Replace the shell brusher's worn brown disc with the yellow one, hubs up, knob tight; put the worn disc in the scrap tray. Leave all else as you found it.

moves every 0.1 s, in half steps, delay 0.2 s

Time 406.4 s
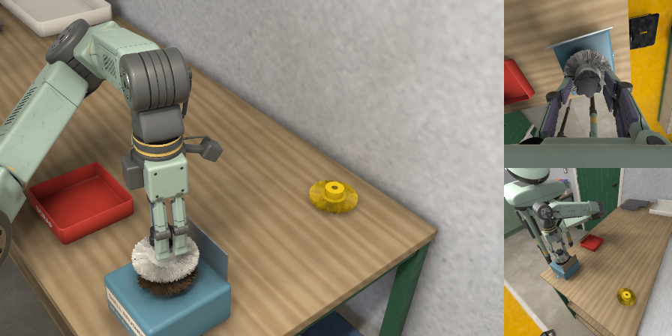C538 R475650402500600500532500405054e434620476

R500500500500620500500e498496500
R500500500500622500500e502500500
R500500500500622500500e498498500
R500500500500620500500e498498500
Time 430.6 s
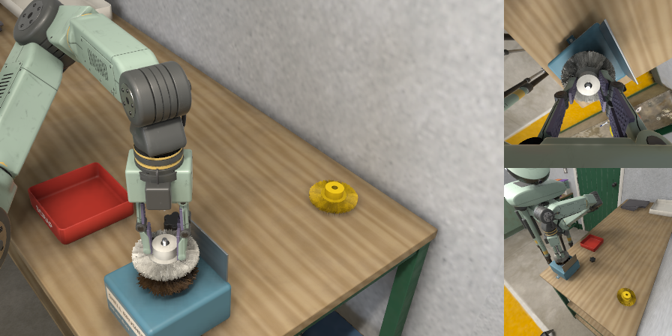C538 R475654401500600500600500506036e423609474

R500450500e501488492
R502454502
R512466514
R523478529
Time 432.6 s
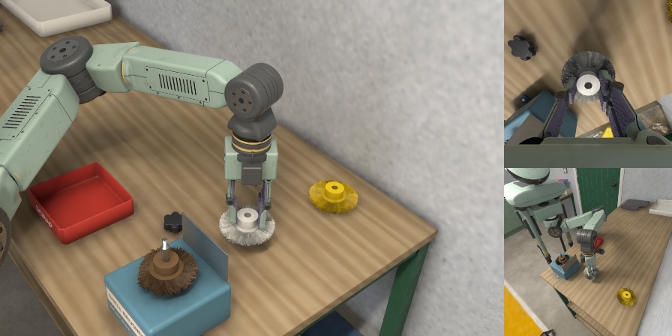C538 R506678441500600500600500506036e427630482

R500528500
R500520500
R500512500
hold
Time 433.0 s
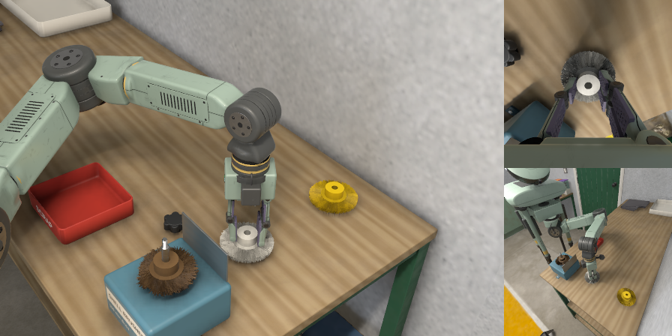C538 R506687441500600500600500506036e427635483

R500502500
hold
R500502500500500500520
hold
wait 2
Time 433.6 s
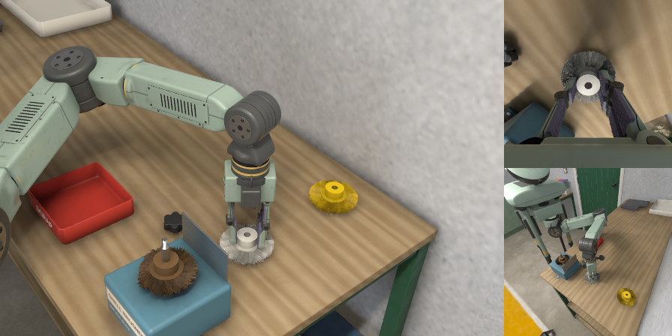C538 R506687441500600500600500506036e427636483

hold
hold
R500496500
R500482500
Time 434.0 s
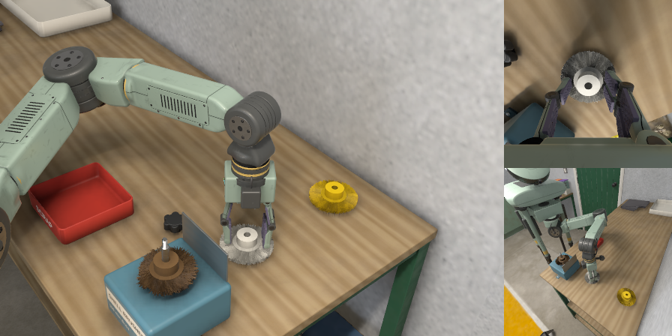C538 R506688441500600500600500506056e427636483

R500462500e500490498
R498436498
R497416495
R492400488
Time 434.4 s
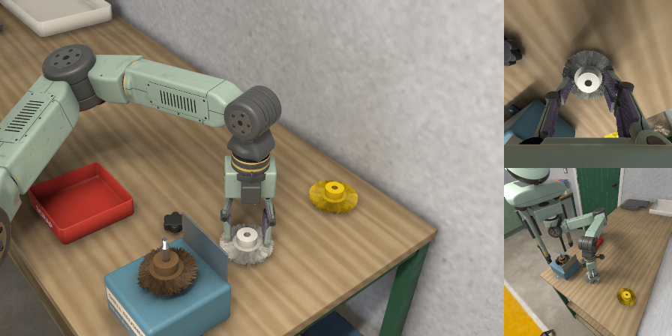C538 R506684441500600500600500506056e427635483

R485400481
R477402470
R469412458
R457426446e495462485
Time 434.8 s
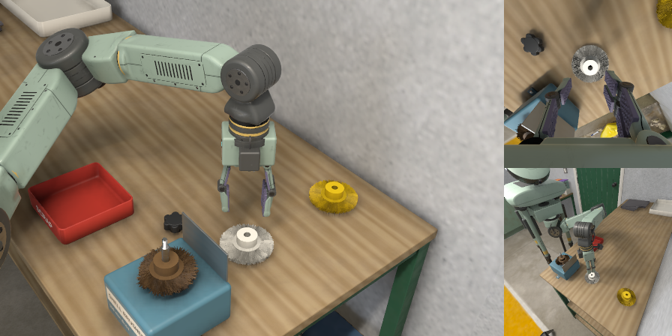C538 R504664439500600500600500506056e427625480

R447444434
R440466424
R437482420
R433494417
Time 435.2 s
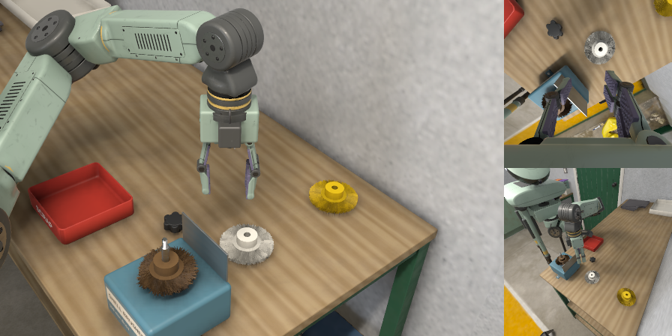C538 R496648428501600500600499506056e425616477

R435500417e497480491
R442508427
R454514439
R470528462
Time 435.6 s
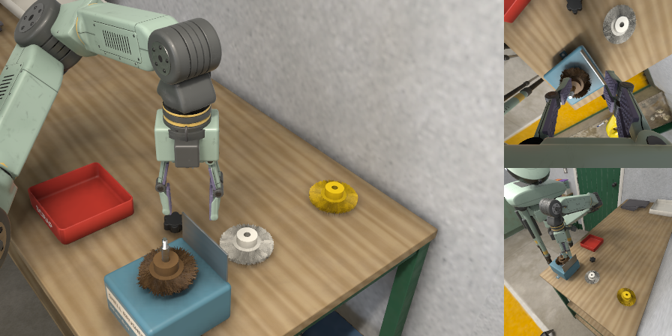C538 R482646411501600501600499506056e423610474

R485542481
R497558495
R500564500e505528515
R500556500
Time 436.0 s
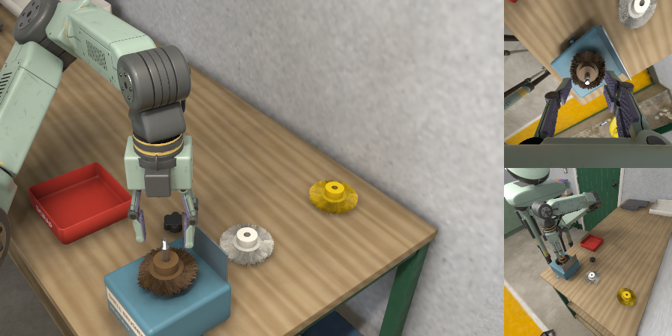C538 R475651402500600501600500506056e424608473

R500542500
R500520500
R500506500
hold
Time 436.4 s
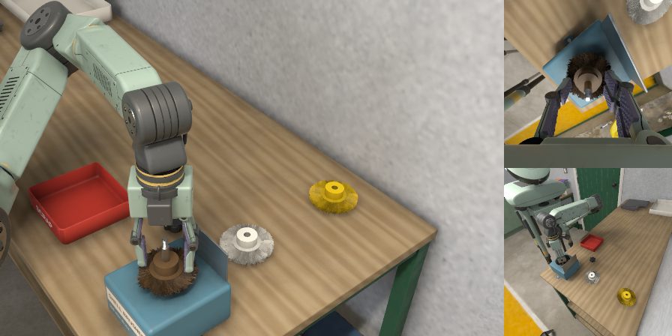C538 R475663402500600500600500506056e425612475

R500500500500500500477
hold
hold
hold
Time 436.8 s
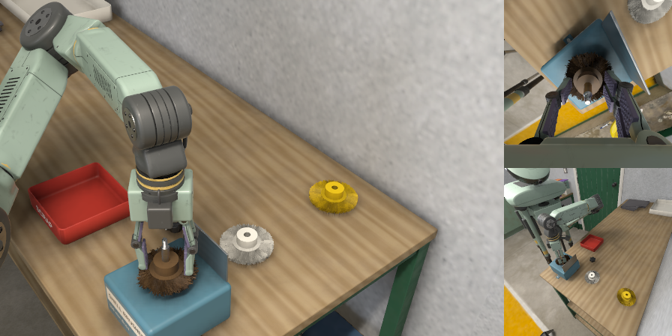C538 R475664402500600500600500506052e424613475

hold
hold
hold
R500500500500500500495
hold
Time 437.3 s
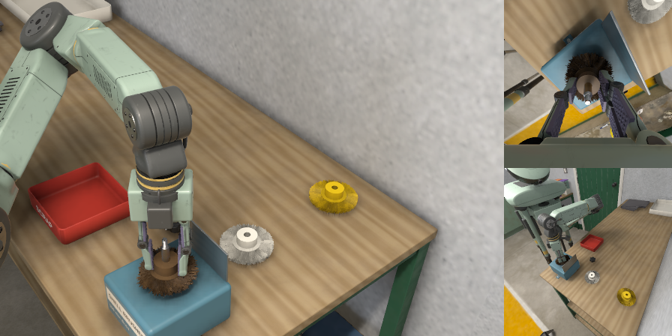C538 R475664402500600500600500506036e424613475

hold
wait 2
R500482500
R500464500
R500450500
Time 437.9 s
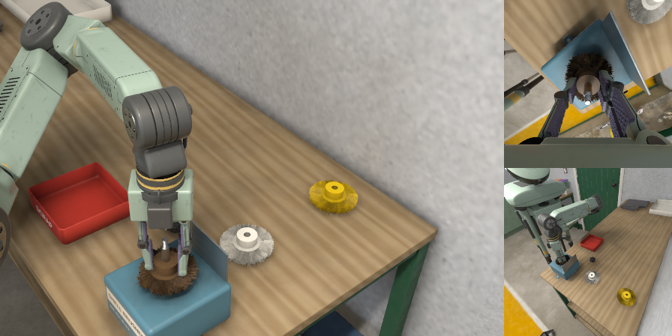C538 R475664402500600500600500506036e424613475

R500446500
R500444500e499486492
R500444500
R500446498
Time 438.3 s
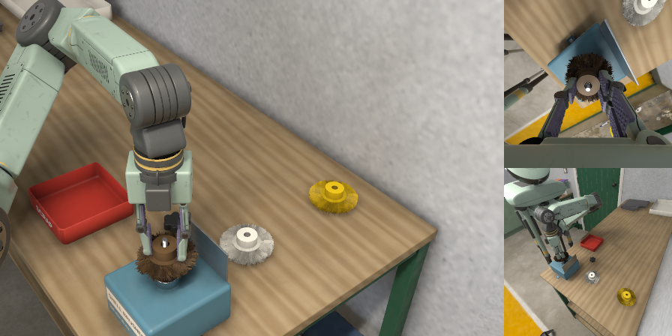C538 R475654402500600500600500506036e423609474

R502452502
R499464518
R497476540
R494490568e468532529
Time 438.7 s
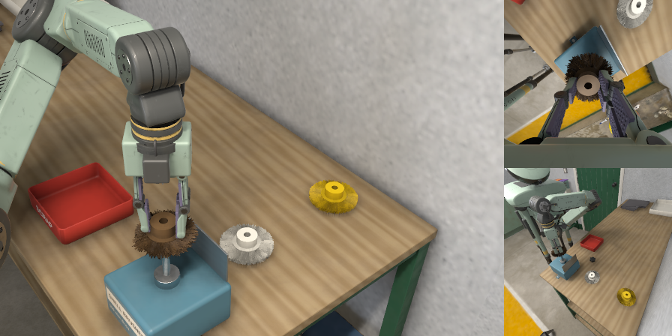C538 R475643402500600500600500506036e423606471

R492496590e457546537
R488500601e443544535
R483500607e419524522
R475500607e410516515
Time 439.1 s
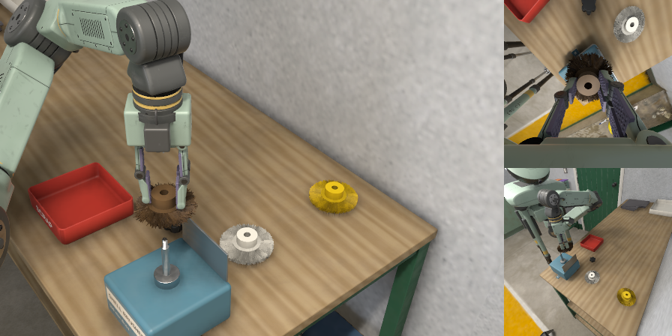C538 R474640414500600500600500506036e417611476

R469500606e406508504
R460500603e397500494
R448500596e393496485
R432498583e388494476
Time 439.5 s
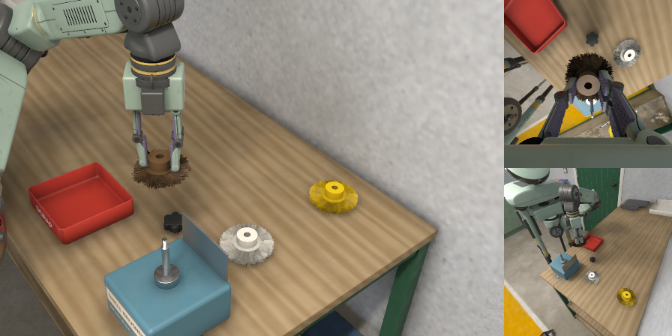C538 R469640437500600499600500506036e399616480

R421500569e384494465
R408504549e382498457
R401512533e382502447
R402530525e383508439
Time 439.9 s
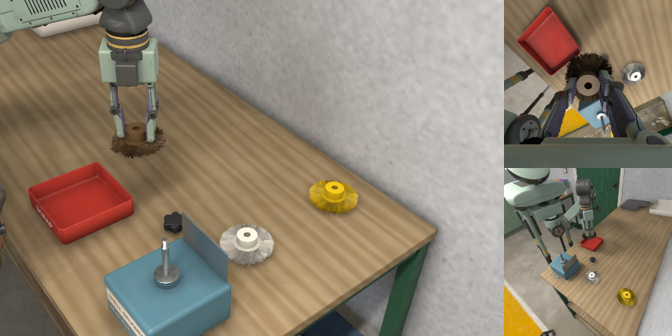C538 R456640455500600500600500506036e375615475

R411550523e395520441
R430572518e412526446
R445590515e427532453
R466592508e452538473
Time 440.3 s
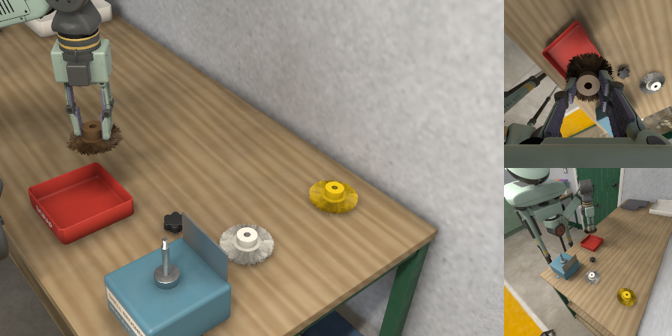C538 R436646461500600500600500506036e352618463

R481586505
R491568503
R498544502
R500522500
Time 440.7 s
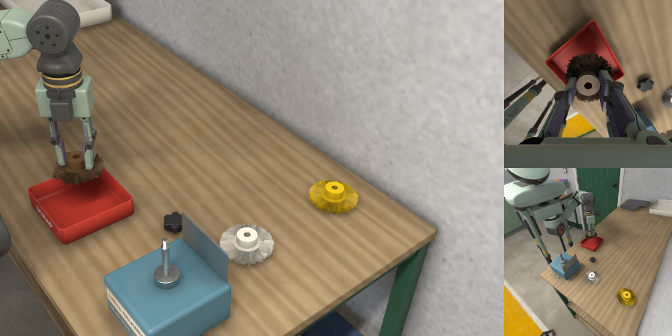C538 R427665463500600500600500506036e340626457

hold
hold
hold
R500514498
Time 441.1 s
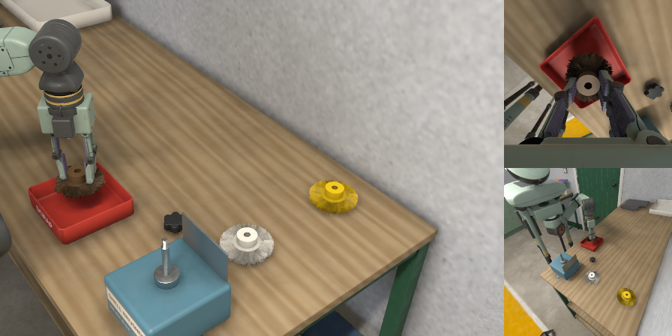C538 R427671463500600500600500506036e339629457

R498532498
R498548498
R496554499
R498548500
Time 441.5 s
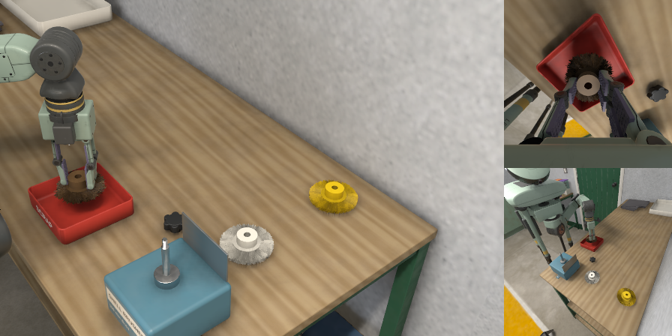C538 R427676463500600500600500506036e338630457

R500536500
R500524500
R500518500
hold
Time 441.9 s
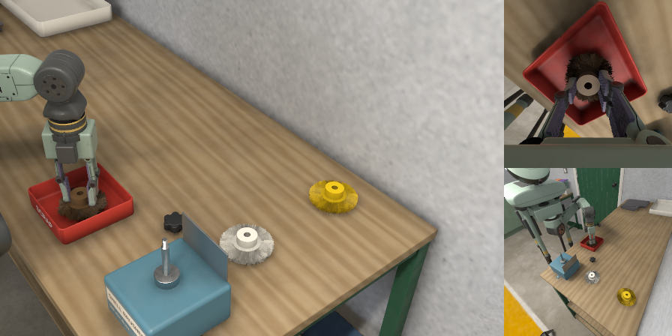C538 R427685463500600500600500506036e337635457

hold
R500502500
hold
R500502500500500500520
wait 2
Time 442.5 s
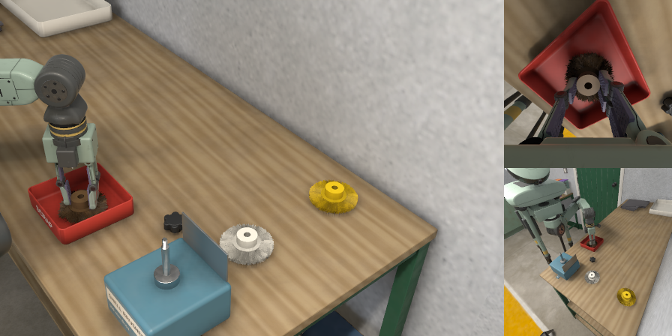C538 R426686463500600500600500506036e337636457

hold
hold
hold
R500496500
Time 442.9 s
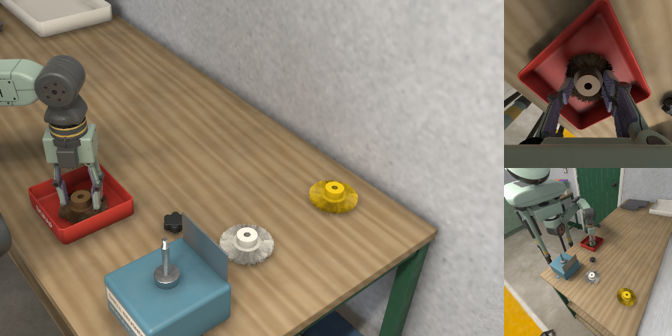C538 R426687463500600500600500506055e337636457

R500480500
R506462501
R530450503
R558450506
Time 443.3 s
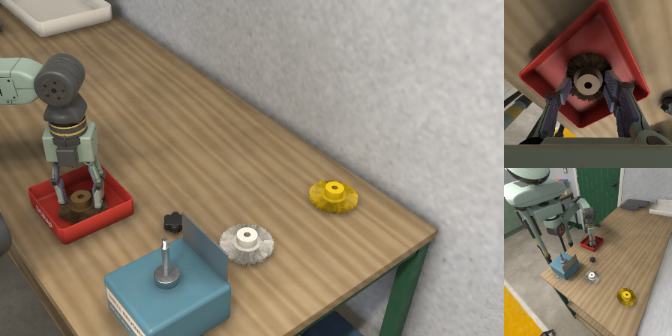C538 R426685463500600500600500506056e337635457

R586462509
R601476512
R610488511
R614494512e612476554
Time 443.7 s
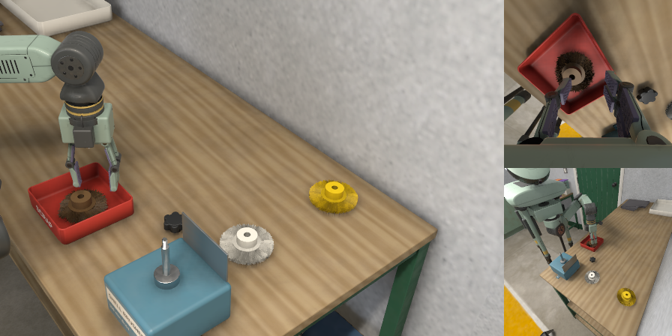C538 R437675464500600500600500506056e348627465

R616498512
R616500512
R613500514
R613500514e612500524
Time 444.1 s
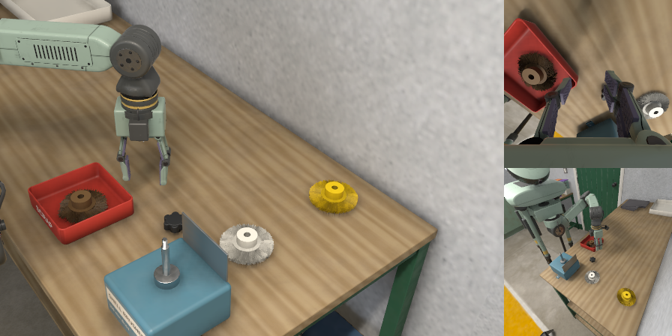C538 R461674467499600500600501506056e372620476

R613502514e613530528
R612502512e610534522
R612502512e608520507
R611502514
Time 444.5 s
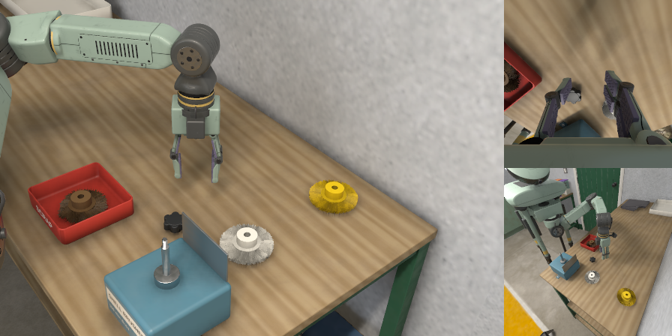C538 R484673469499600500600501506056e396621482

R613502514
R613502514
R613502514
R613504514
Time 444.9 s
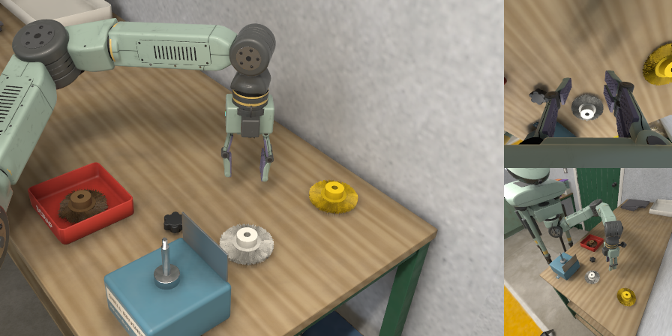C538 R508673472499600499600501506056e419623481

R613506514
R611508516
R599512514
R585516513
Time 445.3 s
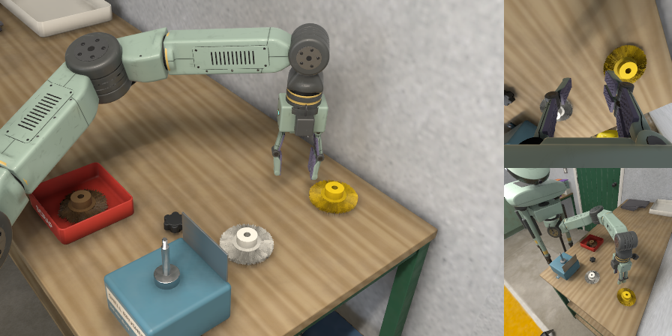C538 R532674474499600499600501506056e443626474

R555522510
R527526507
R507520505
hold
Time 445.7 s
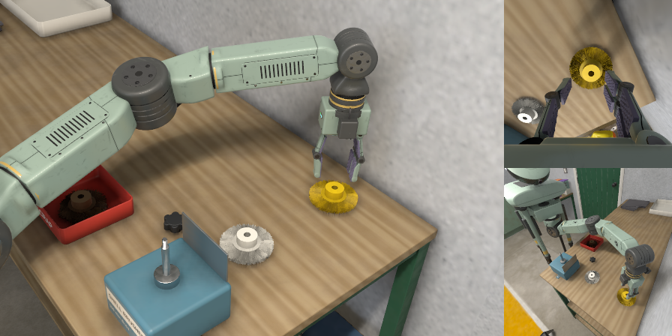C538 R549676476499600499600501506056e462630462

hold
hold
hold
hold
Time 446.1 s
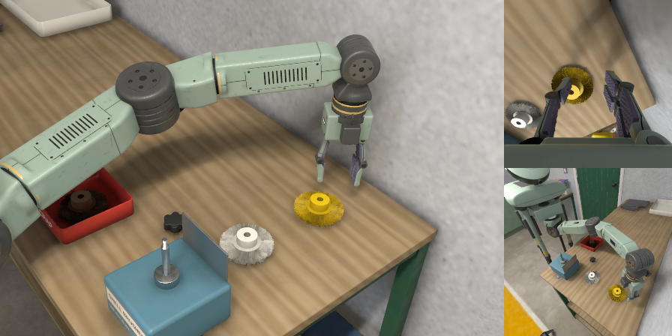C538 R551679477500600500600500506056e463631461

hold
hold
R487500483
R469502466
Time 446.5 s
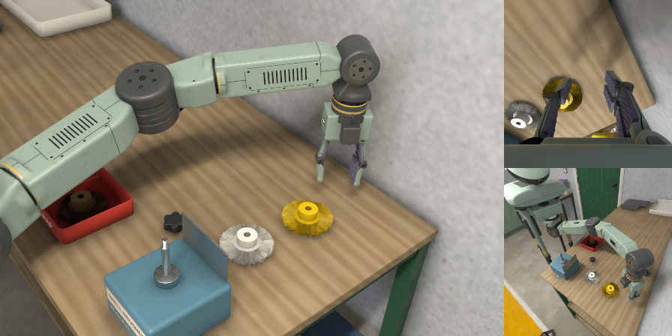C538 R551679477500600500600500506056e463631462

R451502447
R442502437e434476539
R451502445
R465502459
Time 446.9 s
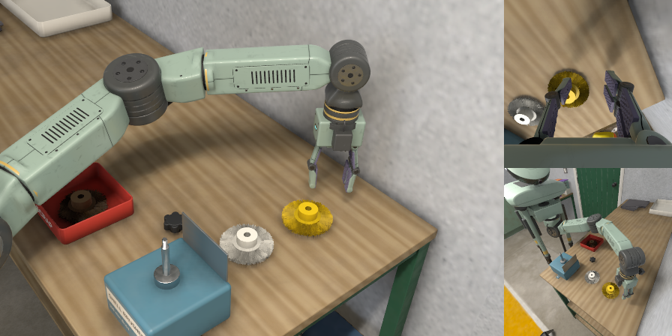C538 R545679470500600501600500506056e455629467

R481502478
R493500493
hold
hold
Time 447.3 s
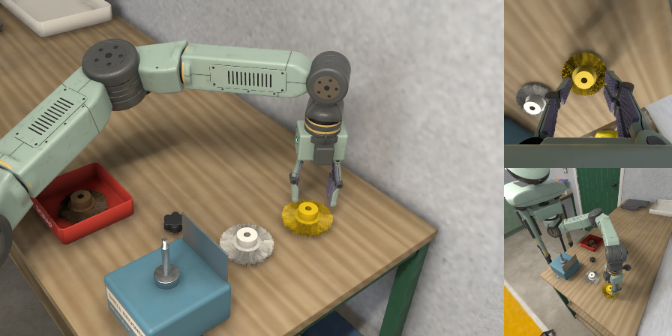C538 R537680462500600501600500506056e447626471

R495518495
R491532492
R493540495
R498532498
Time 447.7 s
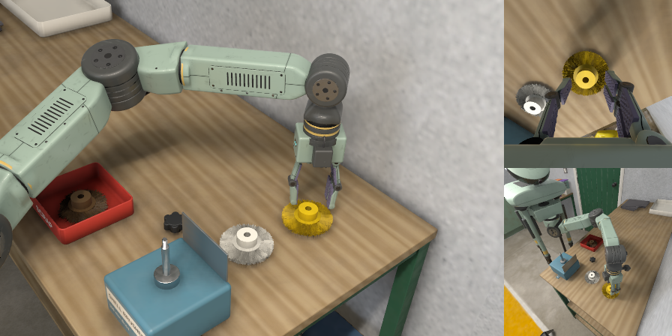C538 R536682461500600500600500506056e447626472

R500520500
hold
hold
R500500500500500500476
